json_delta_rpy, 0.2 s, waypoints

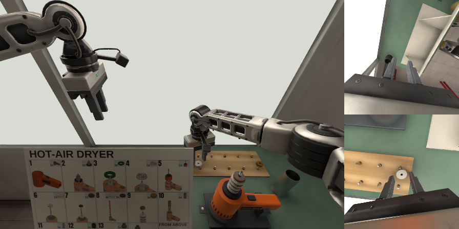R 485 -38 860, -15 -9 -98, -46 89 -1, 39. L 401 260 1131, 0 0 -100, -97 -24 0, 28. Base. Head 9 37. Camera 126 14 1358, 79 13 -61, 16 -99 0

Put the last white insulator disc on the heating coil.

{"right": {"position": {"x": -0.1, "y": 0.4, "z": -9.2}, "rotation": {"roll": -2.7, "pitch": 4.1, "yaw": -0.1}}, "left": {"position": {"x": -0.1, "y": -0.1, "z": 0.1}, "rotation": {"roll": -0.1, "pitch": 0.0, "yaw": 0.0}}, "base": {"forward": -0.1, "left": 0.0, "turn_left": 0.0}}
